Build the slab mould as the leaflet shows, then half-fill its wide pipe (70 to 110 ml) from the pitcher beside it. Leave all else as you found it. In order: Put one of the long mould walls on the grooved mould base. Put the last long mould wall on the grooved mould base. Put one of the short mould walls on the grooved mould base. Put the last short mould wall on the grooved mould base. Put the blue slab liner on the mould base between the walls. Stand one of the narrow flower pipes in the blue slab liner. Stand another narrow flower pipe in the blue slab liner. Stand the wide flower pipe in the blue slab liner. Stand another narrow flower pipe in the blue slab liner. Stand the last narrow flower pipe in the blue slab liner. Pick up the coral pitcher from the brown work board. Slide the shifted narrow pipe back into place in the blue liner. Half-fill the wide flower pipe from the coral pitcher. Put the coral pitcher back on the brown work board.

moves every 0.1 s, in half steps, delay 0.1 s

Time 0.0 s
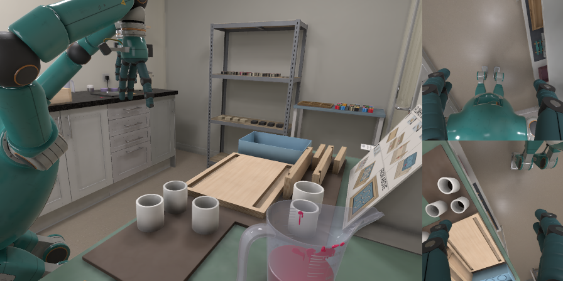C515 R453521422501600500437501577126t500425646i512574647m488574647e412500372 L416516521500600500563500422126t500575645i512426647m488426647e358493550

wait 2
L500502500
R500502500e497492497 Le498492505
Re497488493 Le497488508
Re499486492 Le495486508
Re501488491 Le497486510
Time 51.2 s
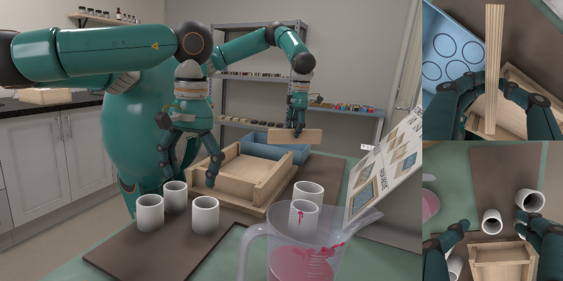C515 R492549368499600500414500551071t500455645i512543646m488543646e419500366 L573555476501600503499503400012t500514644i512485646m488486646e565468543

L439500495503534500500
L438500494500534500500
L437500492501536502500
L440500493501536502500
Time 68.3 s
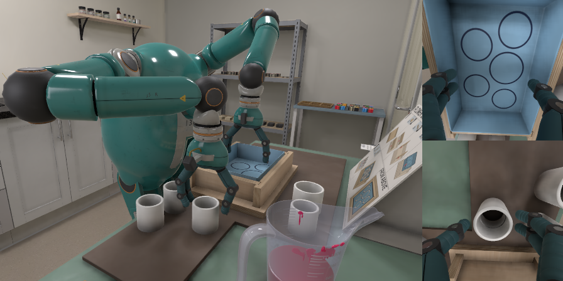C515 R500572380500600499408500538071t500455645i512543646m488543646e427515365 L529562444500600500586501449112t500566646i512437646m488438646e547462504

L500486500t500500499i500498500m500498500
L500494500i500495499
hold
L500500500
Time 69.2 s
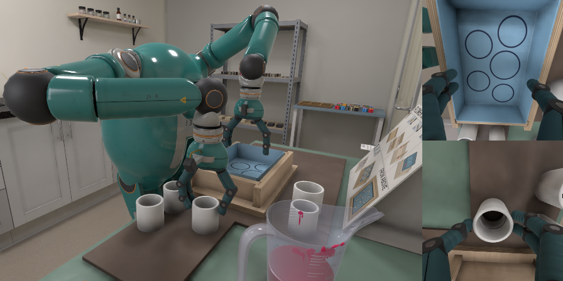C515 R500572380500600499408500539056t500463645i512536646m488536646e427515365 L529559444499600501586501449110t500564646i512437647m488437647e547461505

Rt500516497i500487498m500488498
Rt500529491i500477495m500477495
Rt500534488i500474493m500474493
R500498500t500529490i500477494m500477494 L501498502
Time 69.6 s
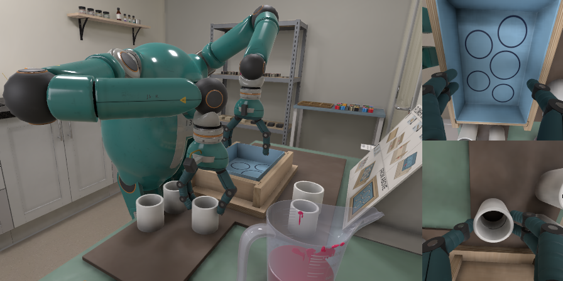C515 R500572380500600499408500539050t500466645i512534646m488534646e427515365 L529559444499600501586501449110t500564646i512437647m488437647e547461505

R500488500t500527492m500478495 L504490505
R500472500t500524493i500479495m500480495 L508482514e498482514
R500448500t500522494i500481496m500481496 L521480534
R500426500t500521495i500482497m500482497 L536482558500498500500
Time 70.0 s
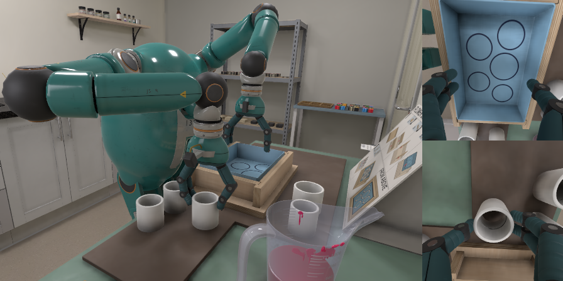C515 R500566379500600499408500539050t500466645i512534646m488534646e427512364 L531556448499600501586501449110t500564646i512437647m488437647e547458509

R503406500t500520495i500483496m500483496 L548484579
R506400505500498500500i500483497m500483497 L555488591500498500500
R521416532500494500500t500519496i500484497m500484497 L557490597
R538444561501488502500e563480498 L556492595500498500500
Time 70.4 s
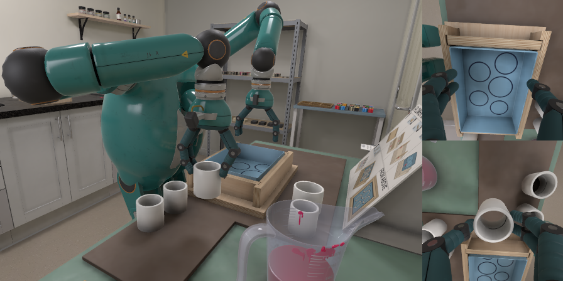C515 R502547382501600499407501537051t500466645i512534647m488534646e432506364 L543553466499600500587500450110t500564646i512437647m488437647e554454528

R551472582501484502500e581476502 L558492594
R557490590500482500500t500519495i500485497m500485497e590486508 L559490596502498499500
R559500596500482500500e597492513 L556490595502498499500
R558500594500482500500t500518496i500486497m500486497e597492520 L554490592
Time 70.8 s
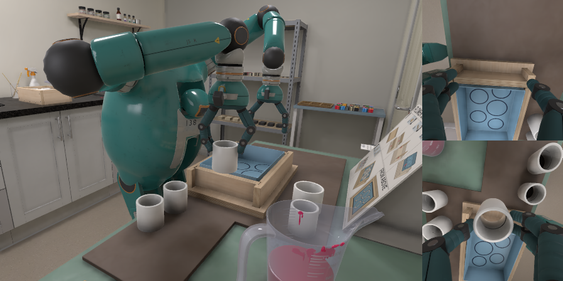C515 R514543401500600499403500525051t500466645i512534647m488534646e451502365 L555551487500600500587500452110t500564646i512437647m488437647e557453550

R558500594502482499500e597484527 L548492581500498500500
R558500594502482499500e598488534 L541492569
R558502594500480500500e599500543 L530496550e501524562
R559500593500480500500e598504552 L519494533e502522543
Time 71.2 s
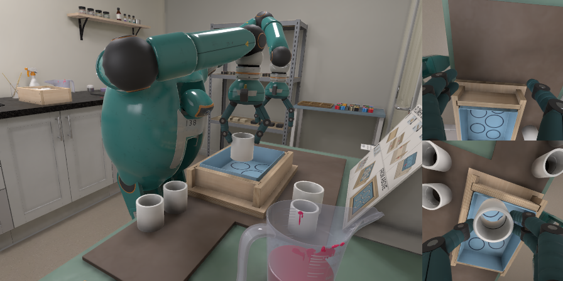C515 R526543421500600499401500511051t500466645i512534646m488534646e472501373 L564549501499600499588500452110t500564646i512437647m488437647e556457568

R559500596502482499500e591488555 L512498519
R558502594502482499500e584476560
R558498591500482497500e579480566
R557498590502482499500
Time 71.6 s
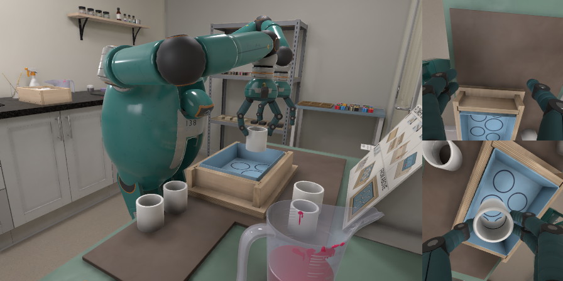C515 R539543441500600499400500497051t500466645i512534646m488534646e491497386 L565549504500600500588500452110t500564646i512437647m488437647e557458571

R548506581500484500500
R540514567499486498500
R525518541 L502500499
R509522516502496499500
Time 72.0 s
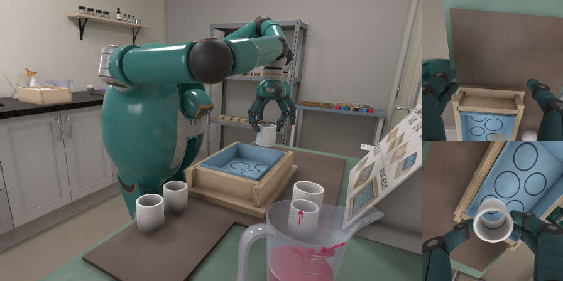C515 R548546456500600499401500488051t500466645i512534646m488534646e502498398 L565549504500600500588500452110t500564646i512437647m488437647e557458571

R501516502
hold
hold
hold
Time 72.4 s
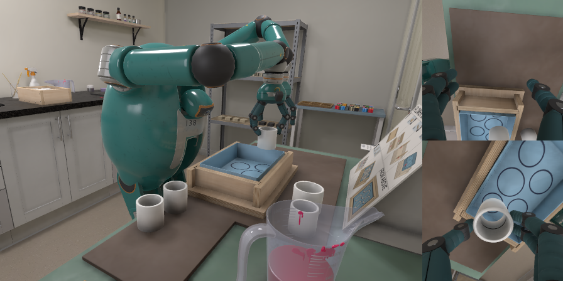C515 R548548456501600500401501487051t500466645i512534646m488534646e502500398 L565549504500600500588500452110t500564646i512437647m488437647e557458571

R501508502
R501516502
R501532502
R501542502
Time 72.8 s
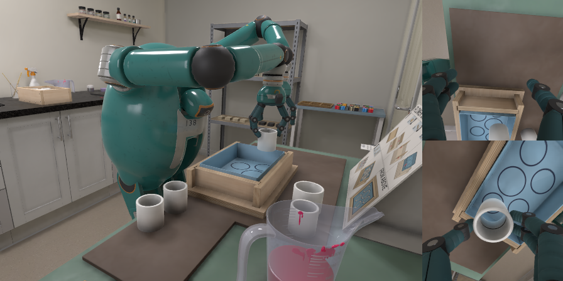C515 R548551456501600500401501487051t500466645i512534646m488534646e502502398 L565549504500600500588500452110t500564646i512437647m488437647e557458571

R498552501
R500552500
R500546500
R500536500
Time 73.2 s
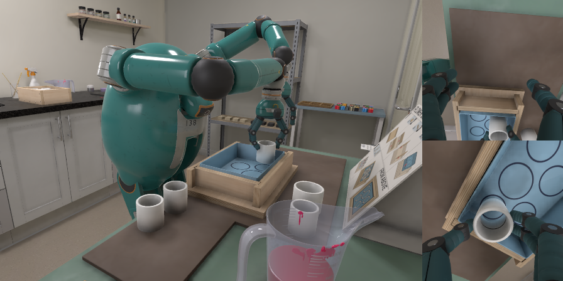C515 R548562456501600500401501487051t500466645i512534646m488534646e502508398 L565549504500600500588500452110t500564646i512437647m488437647e557458571

R500528500
R498518501
R500508500
hold
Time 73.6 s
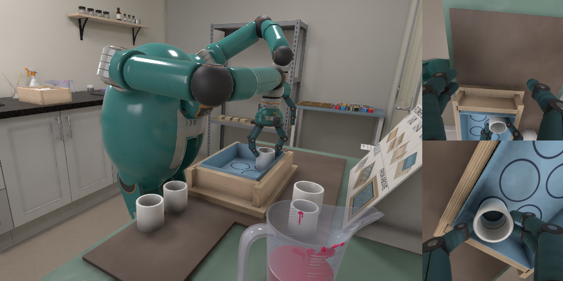C515 R548566456501600500401501487051t500466645i512534646m488534646e502511398 L565549504500600500588500452110t500564646i512437647m488437647e557458571

R500500500
hold
R500500500498500501500t500513497i500489498m500489498
Rt500504500i500496500m500496500
R500498500t500499500i500501500m500501500
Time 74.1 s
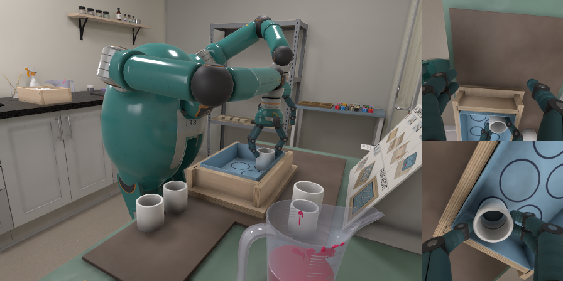C515 R548566456500600499401500487052t500465645i512534647m488534647e502511398 L565549504500600500588500452110t500564646i512437647m488437647e557458571

Rt500498500i500502500m500502500
R500496500t500497500i500503500m500503500
R500488500t500497500i500504500m500504500
R502476499t500496500i500505500m500505500
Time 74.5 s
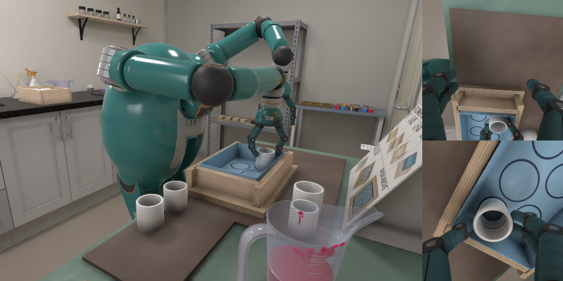C515 R548565456500600499401500487058t500462646i512537647m488537647e502510398 L565549504500600500588500452110t500564646i512437647m488437647e557458571

R501460494500504500500e496470495
R501448482500508500500i500502500
R504458455500518500500
R507480425501528502500
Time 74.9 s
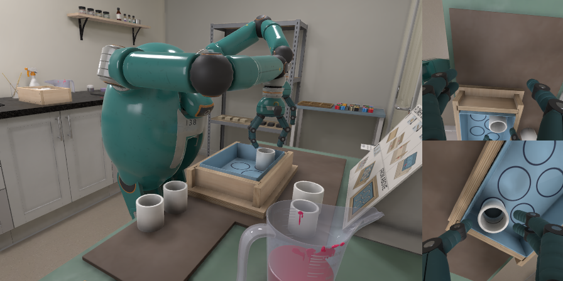C515 R549556452500600499400500494064t500459646i512540647m488540647e500504396 L565549504500600500588500452110t500564646i512437647m488437647e557458571

R507494412501534502500
R508498410500534500500
R508500410500534500500
R508500410500536500500
